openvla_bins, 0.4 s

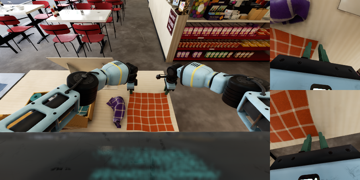R 235 11 750, -1 63 78, 1 -78 63, 26. L -29 6 755, 0 61 79, 1 -79 61, 24. Base. Head 0 52. Camera 624, 0 -62 -78

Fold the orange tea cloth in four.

128 135 138 128 128 128 59 128 134 137 128 128 128 55 128 128 128 128 128
